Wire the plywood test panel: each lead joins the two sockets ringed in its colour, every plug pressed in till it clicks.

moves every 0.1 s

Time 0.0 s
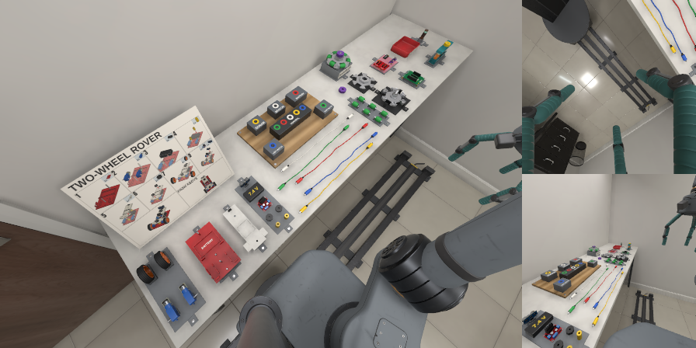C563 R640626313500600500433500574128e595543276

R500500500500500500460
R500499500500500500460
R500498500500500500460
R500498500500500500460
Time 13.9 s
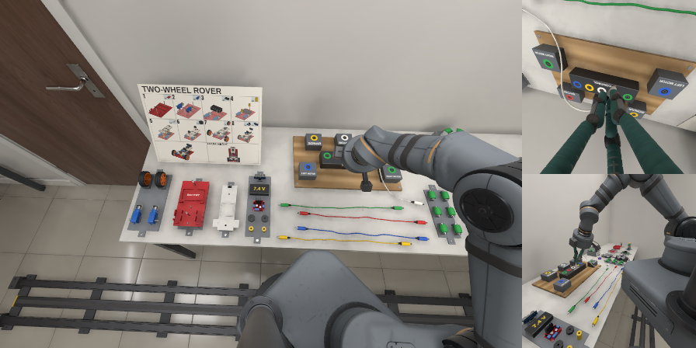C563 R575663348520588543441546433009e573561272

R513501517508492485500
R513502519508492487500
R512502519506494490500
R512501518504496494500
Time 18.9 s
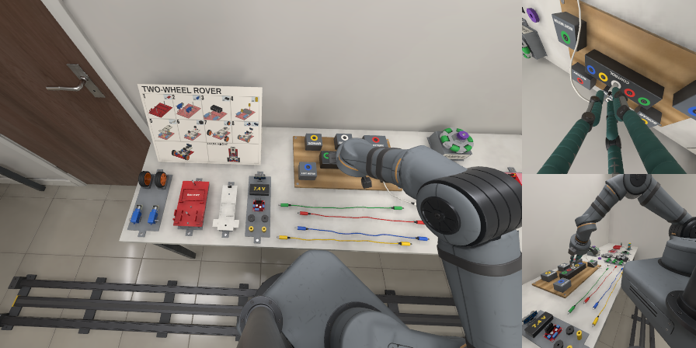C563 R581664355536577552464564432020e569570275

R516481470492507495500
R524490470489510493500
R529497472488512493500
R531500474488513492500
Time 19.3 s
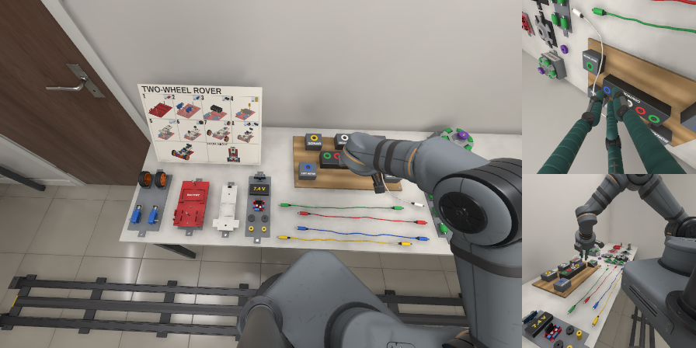C563 R592660342550580534459557428020e570563274

R533503476487513492500
R534506478487513492500
R535508481488512492500
R535510484488512492500
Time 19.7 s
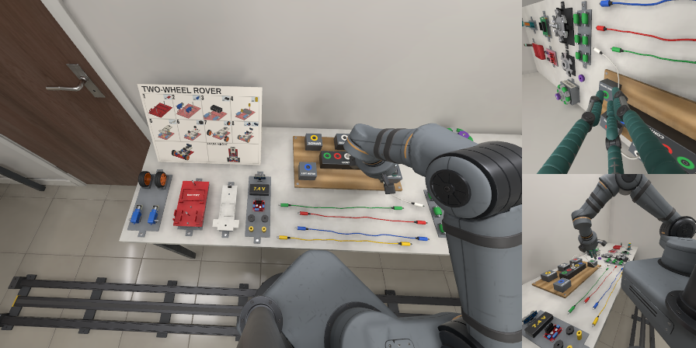C563 R607663333563577509451548427020e572566282

R536512486488512492500
R536514489488512492500e510526530
R536515491488512493500e513531532
R536515493489511493500
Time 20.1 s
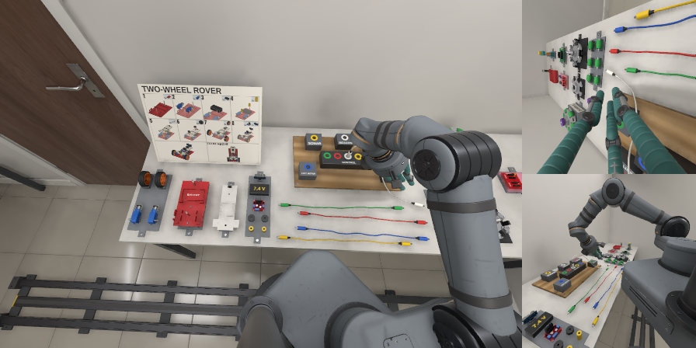C563 R623669328570569482442540429020e577577296

R532514495492508494500
R527512496495504496500
R517508496
R507503498500500499500
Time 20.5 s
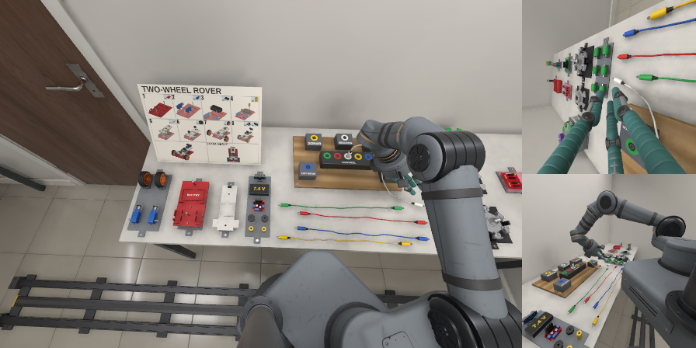C563 R633673327572564473440538430020e582585303

hold
hold
hold
hold
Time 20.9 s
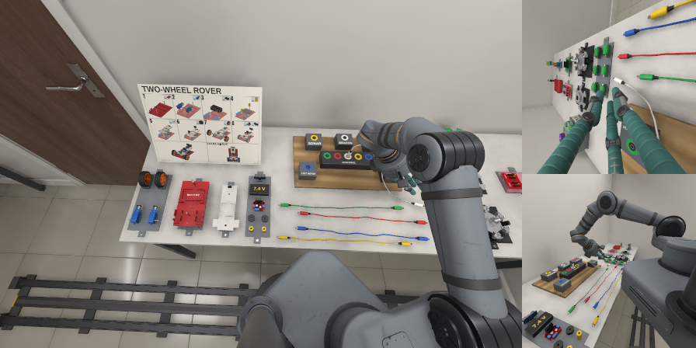C563 R633673327572564473440538430020e582586303

R505507494500499500500
R510516488500497500500
R514523484500496500500
R514526484501496501500
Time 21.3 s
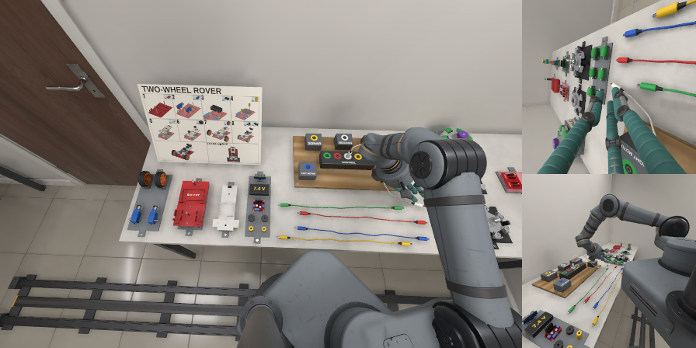C563 R637681322573564477443538427020e584588301

R509522490
R503515496500499500500
R500510500
R500508500
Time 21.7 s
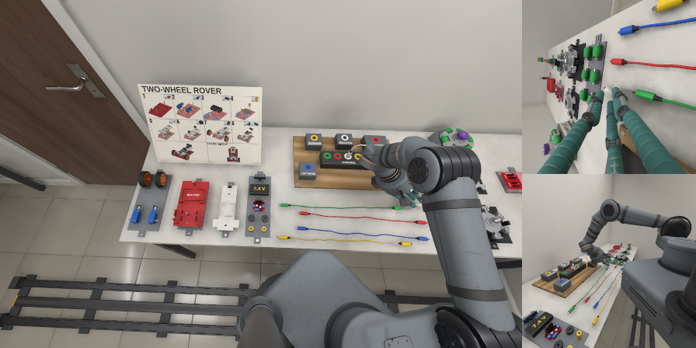C563 R639687320574564478445539426020e586593300

R500507499
R500507500
hold
hold
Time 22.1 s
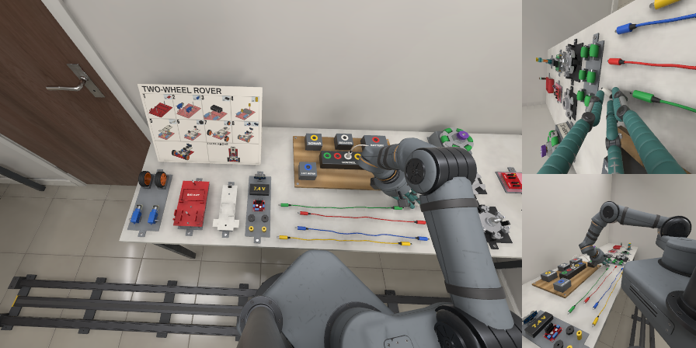C563 R639689320574564478444539426020e586594301

hold
R500503500500500501490
R500504500500500501490
R500504500500500501490
R500503498499500500486
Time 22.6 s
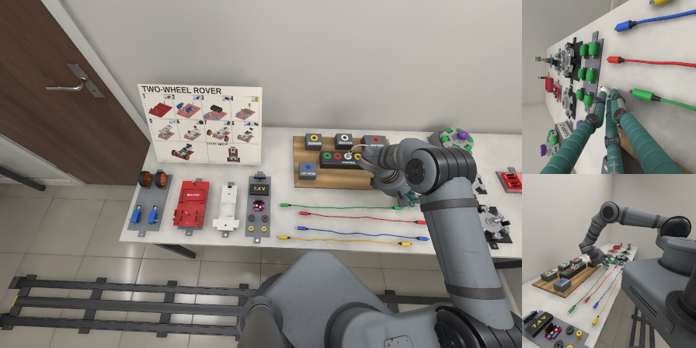C563 R639690320574564479445539426010e586595301

hold
R500502498
hold
R500502498500500501500
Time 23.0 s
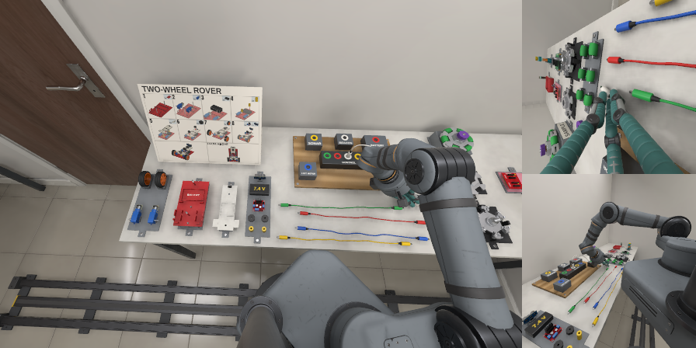C563 R639690320574564478445539426009e586595301

hold
hold
R499489499499501501500
R497476500500501503500
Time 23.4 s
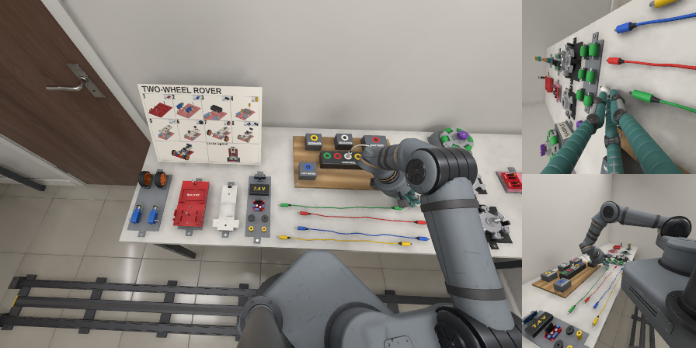C563 R639688320574564478445539426009e586593300

R490467504504502507500e503466483
R483465507506503512500
R479468509507503515500
R477474510508504516500
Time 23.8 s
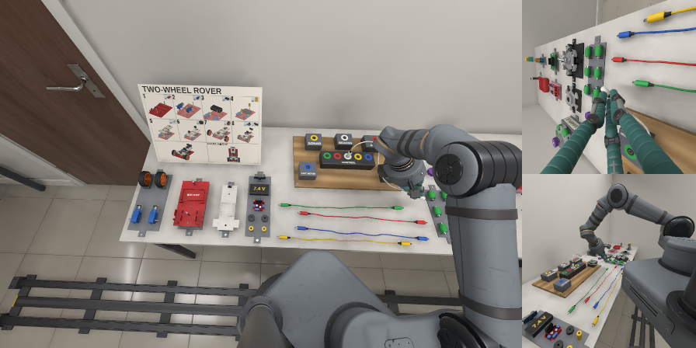C563 R632674323561577483437535431009e588577292

R476477512508504517500
R476478514508504517500
R476480516508504517500
R476482519509503517500
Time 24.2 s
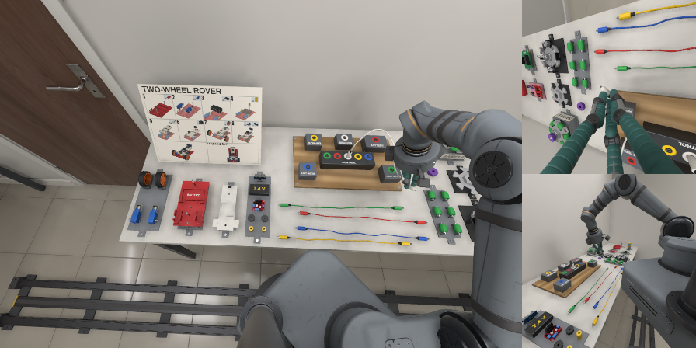C563 R622664328539591490425526439009e591565286

R476484521509503517500
R477486522508504517500
R477488526509504517500
R478490527509503518500
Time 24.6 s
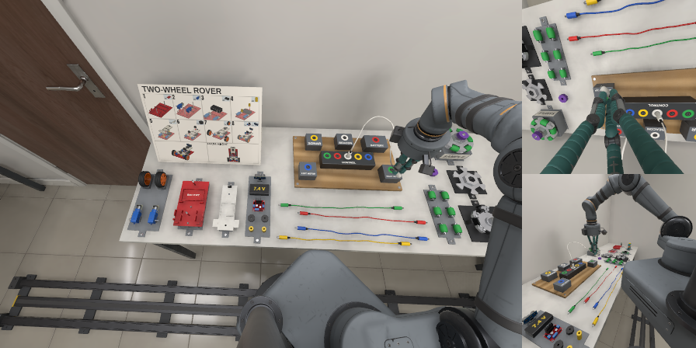C563 R611657338515599501417513446009e594561283

R479491528509503518500
R480494530509503517500e512509504
R482497532509503517500e513513506
R484500532509504517500e514515508
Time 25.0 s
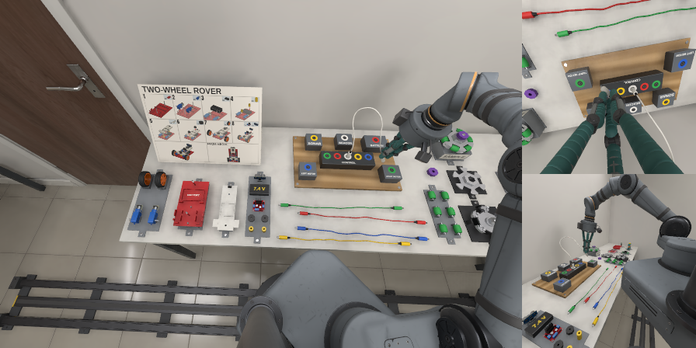C563 R603654351490599514414498450009e600564285

R486503533509504517500
R487506535509503517500
R488508535510504517500
R490511535510504517500
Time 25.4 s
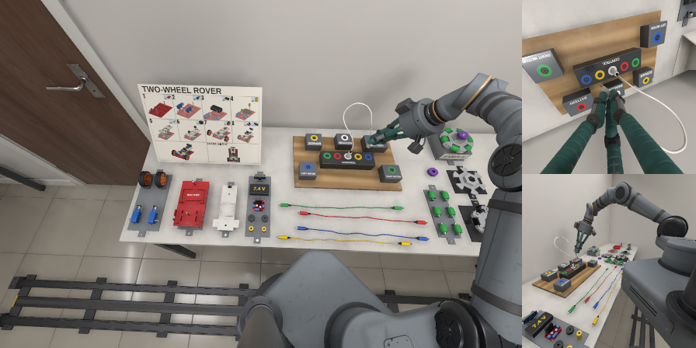C563 R596656365466590527414482453009e606573291

R489512536509504516500
R486513536508503515500
R484513531506503510500
R484511522503502505500
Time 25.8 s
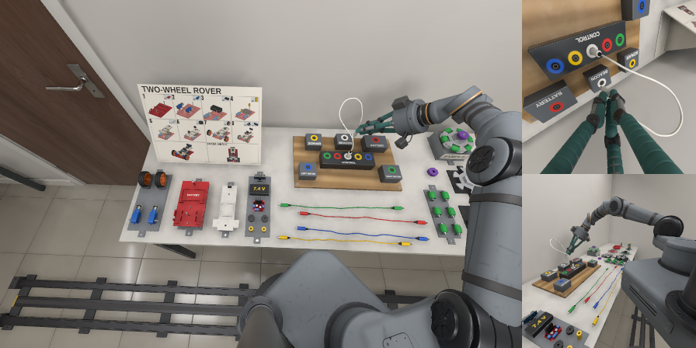C563 R591661380450578538417469454009e609586299

R490506510502501502500
R496503503
hold
hold
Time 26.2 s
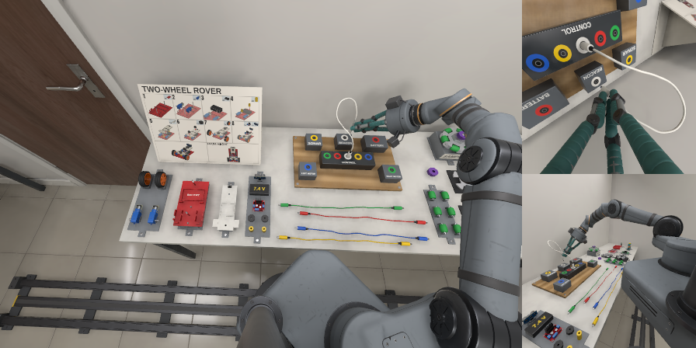C563 R588663383449576540417468454009e609588301

hold
hold
hold
hold
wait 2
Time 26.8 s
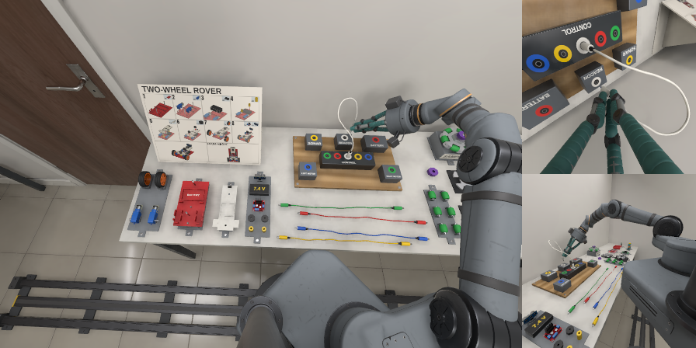C563 R588663383449576539417468454009e609588300

R497508502502500498500
R495515503503500497500
R496516502503500497500
R499513501
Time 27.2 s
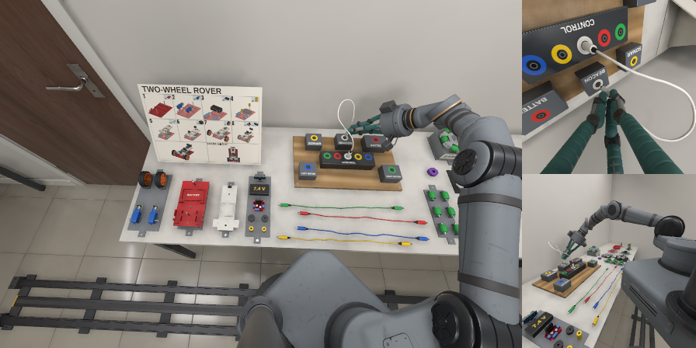C563 R587668384451577542416472453009e607590300

R500510500
R500507500
R500506500
R500508500
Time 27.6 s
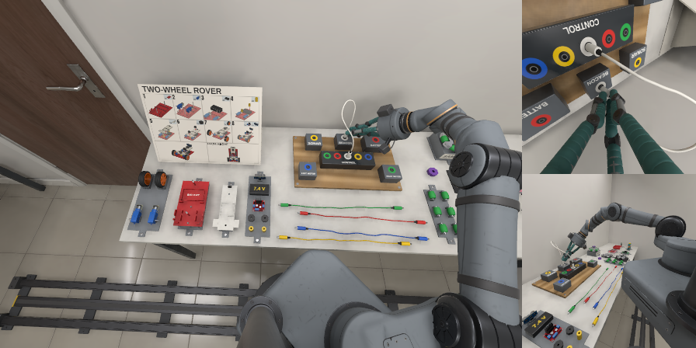C563 R586670384451576543416473453009e607592300

R500510500
R500511500
R500513500
R501515500
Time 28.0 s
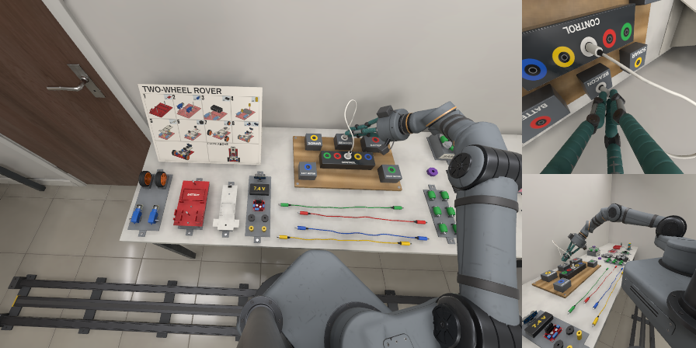C563 R586671385451575544416473453009e608593301

R501515499
hold
hold
R500505500
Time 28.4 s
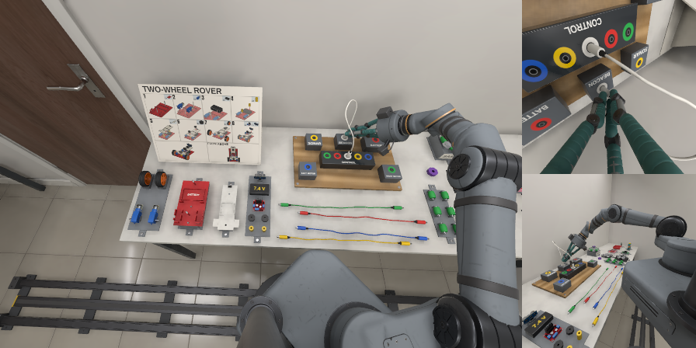C563 R587672385451575544416473453009e608594301

R500500500
R500499500
hold
hold
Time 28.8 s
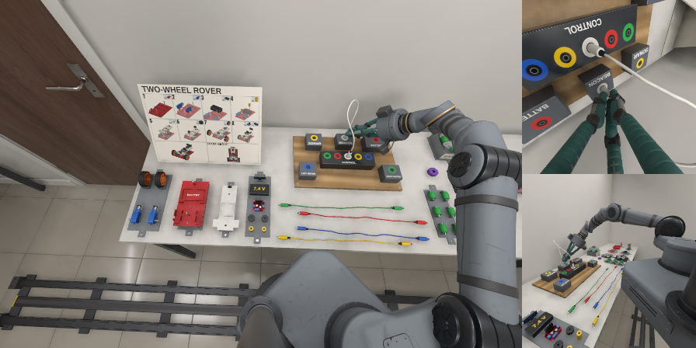C563 R586672384452577542416473453009e607593300

hold
hold
R501498500
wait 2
R500500500
hold
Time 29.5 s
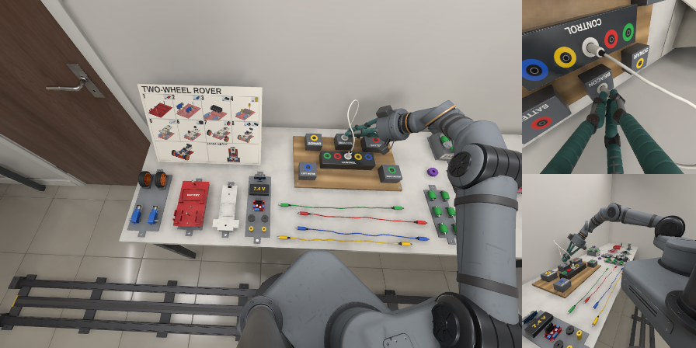C563 R586672384452577542416473453009e607593300

hold
hold
R500500500500500500512
R500500499
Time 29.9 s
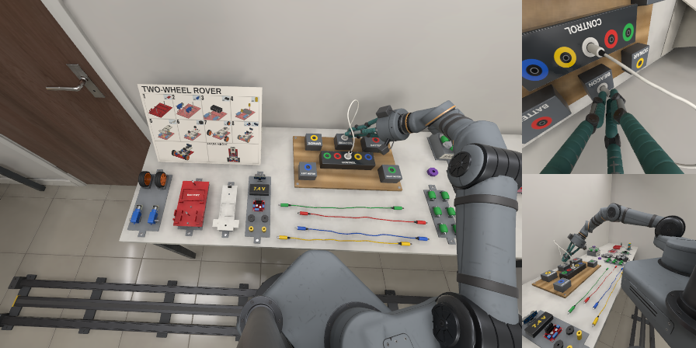C563 R586672384452577542416473453013e607593300

hold
hold
R502496498
R507486494
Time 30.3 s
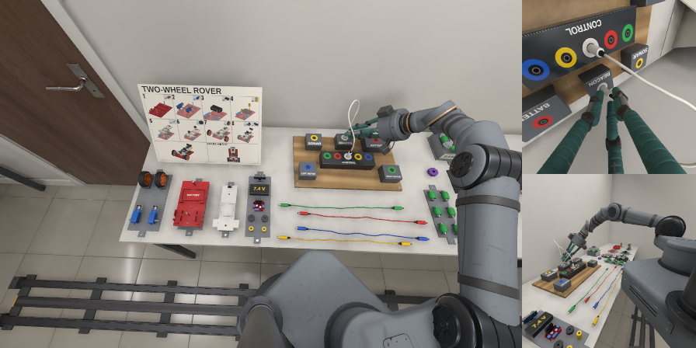C563 R587670383452577542416473453021e607592300

R512477487
R516471477498500501500
R518471467496501503500
R518476459492502505500
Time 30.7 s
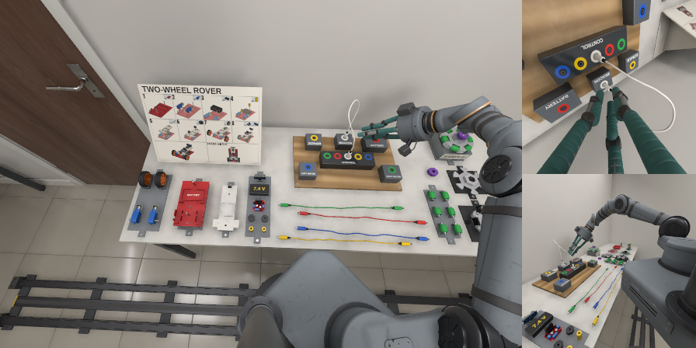C563 R594659372451577540416469456021e611583292

R515481454490502507500
R507486451489502507500
R496491449488501508500
R483495451488501508500
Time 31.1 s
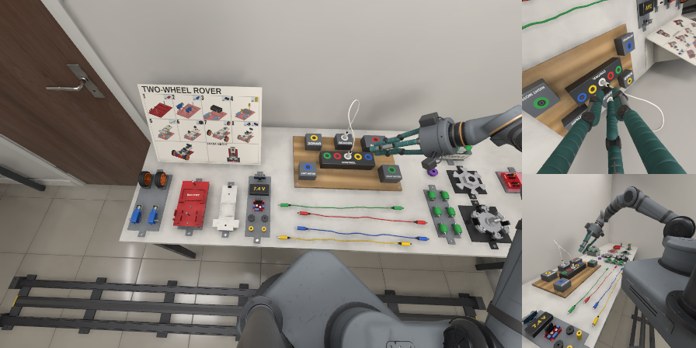C563 R596653351444577530418454465021e615573281

R473498454488502507500
R465500458487502507500
R460503463487502508500
R457508469488501508500
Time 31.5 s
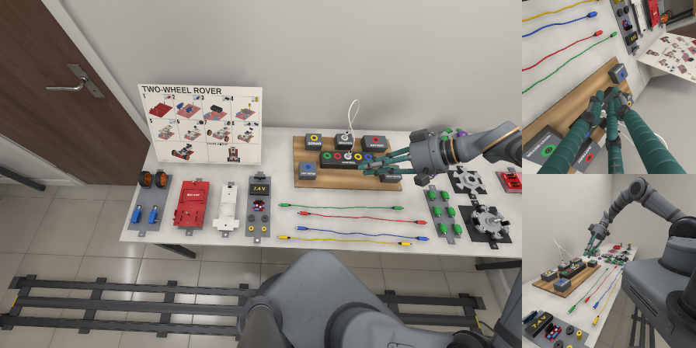C563 R581653333437575519423441477021e610567273

R455513473488501508500e485503499
R454517477488502508500
R454519482489502507500
R454522487489502507500
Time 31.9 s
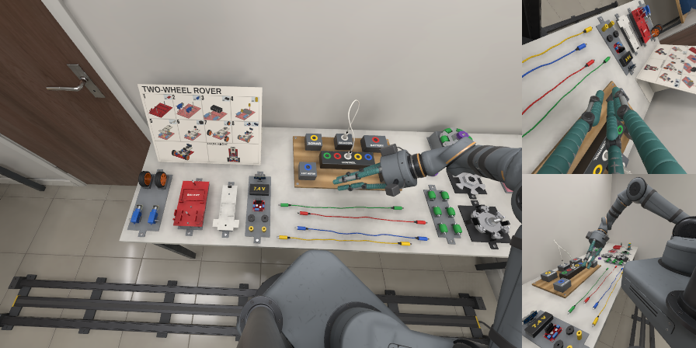C563 R560661324429570509429430490021e603569275

R455525491489502507500
R457527494490502506500
R462524497493502504500
R470519498497501502500
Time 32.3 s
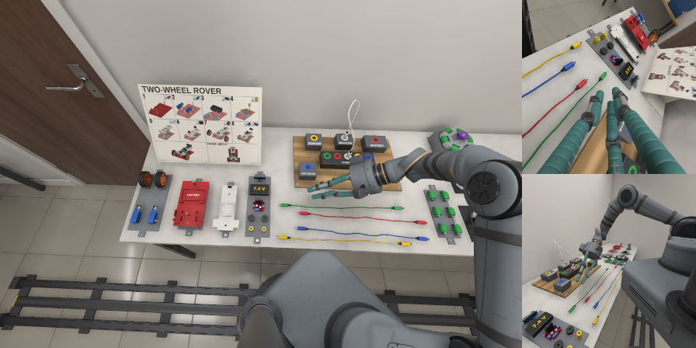C563 R542672322424565502435424502021e596577283

R481513499499500501500
R492506499
R498501500
hold
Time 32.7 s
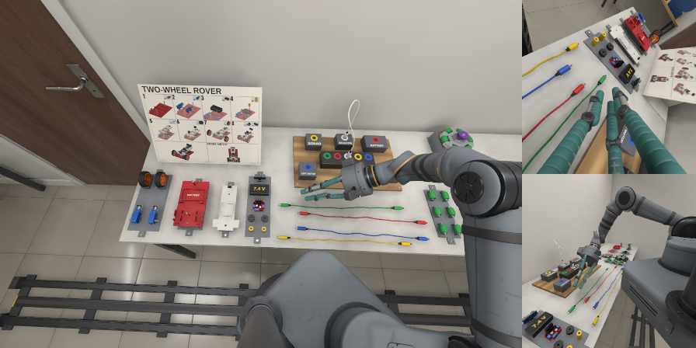C563 R539675322424564502436424502021e593580285

hold
R491506497
R480513493
R473519490500501500500
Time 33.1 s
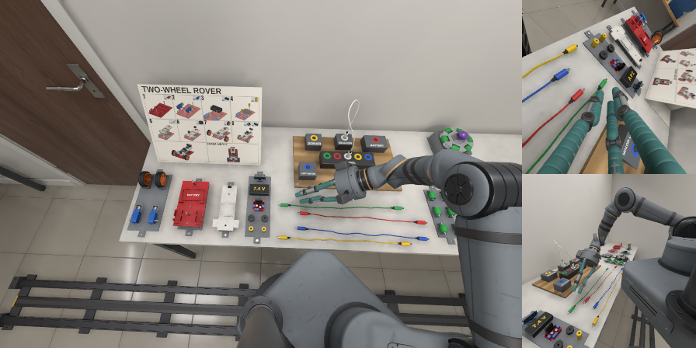C563 R533678320423564502436423502021e590581285

R472522490
R481522492
R492519497
R498515500
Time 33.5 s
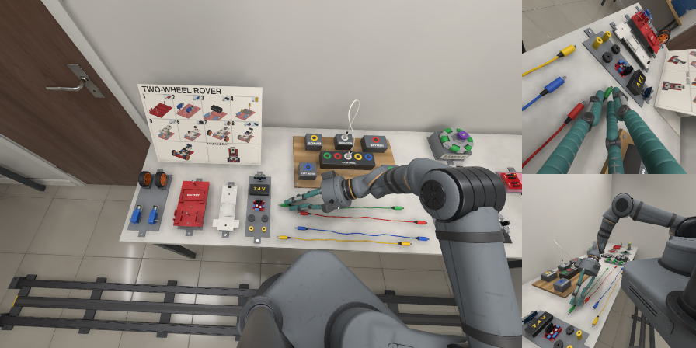C563 R526687317423564502436423503021e584588286

R499511500
R500507499
R500504500501500500479
hold
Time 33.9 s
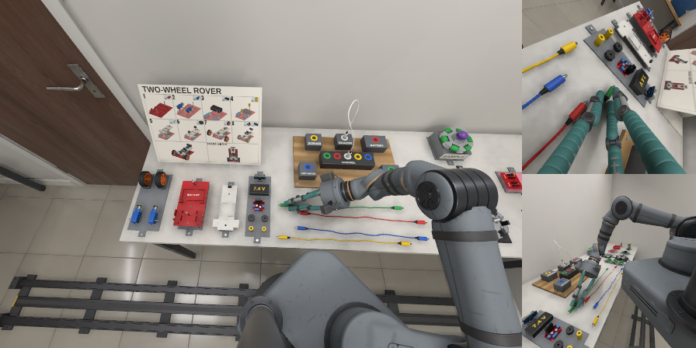C563 R526689317423564503436423502018e584590287

R500505500
hold
hold
hold
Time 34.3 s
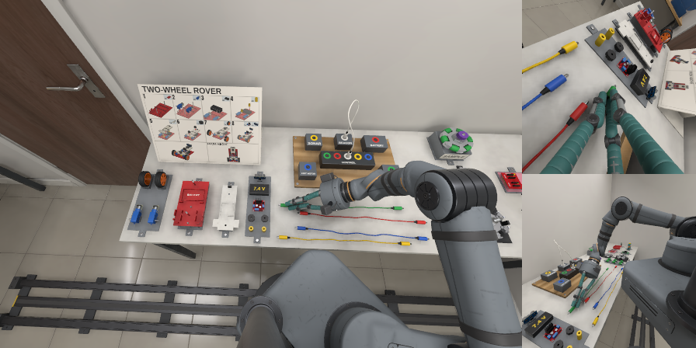C563 R526690317423564503436423502010e584591287

hold
hold
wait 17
R500491502500500498500
R501480503501499496500
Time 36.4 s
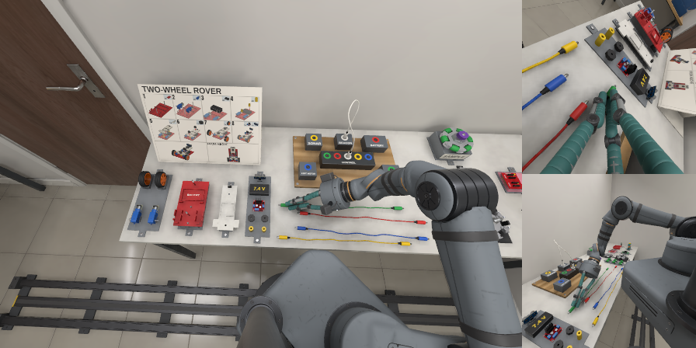C563 R526688317424564503436424502010e584589286

R503474504503496492500
R506476506505493488500
R507479509506493486500
R508483511506493485500
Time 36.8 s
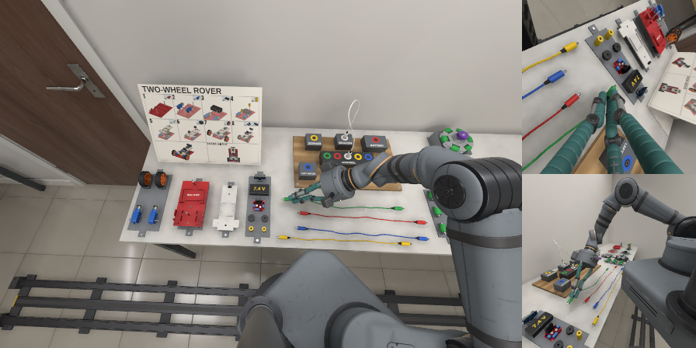C563 R528678320435576502424435492010e581575283

R509484511506492484500
R509485511507492484500
R510487513507492484500
R510488513507493484500
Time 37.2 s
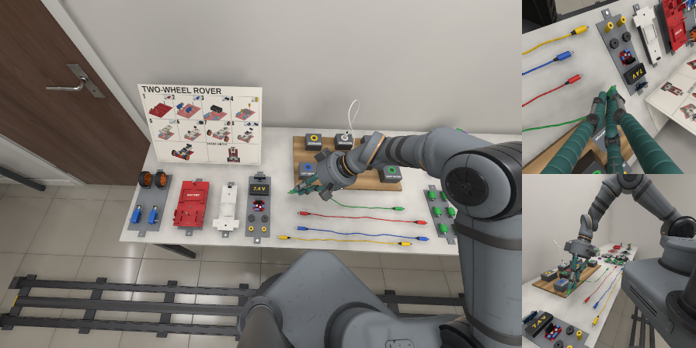C563 R532671325454589504413456476010e576563282

R511489514507493484500e488485496
R511489514507492484500
R512490514506492484500
R512492515506493483500
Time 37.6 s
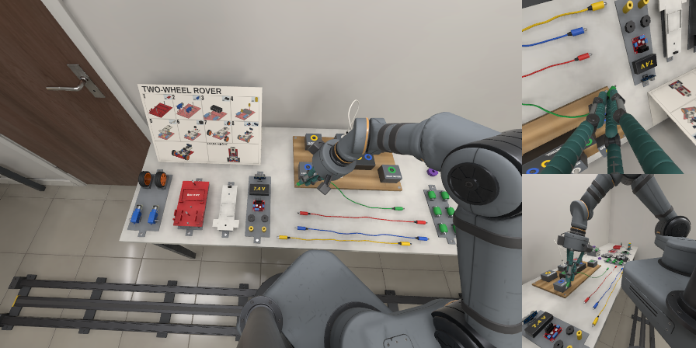C563 R537666331475596510409480463009e571557281

R512494516507493483500
R513495516507493484500
R514496516507492484500
R514497517507492484500
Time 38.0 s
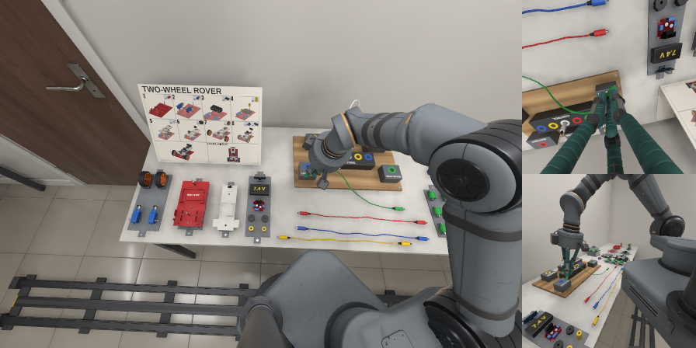C563 R543664338497598519413506452009e565555282

R514499516507493484500
R514500516507493483500
R514500516507493483500
R514500517507492484500
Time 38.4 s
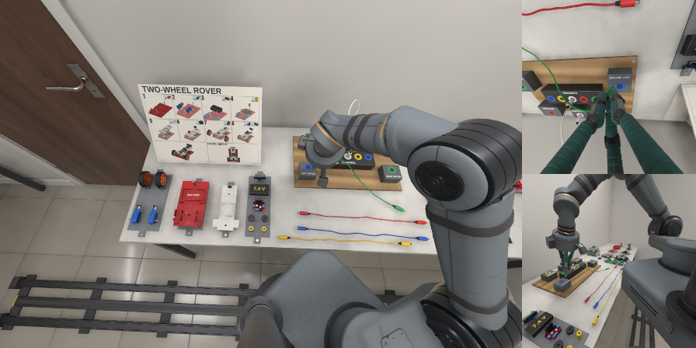C563 R548663346517594530423532445009e560558283

R515502516507492484500
R516502516507493484500
R517502517507493484500
R517502518507493484500
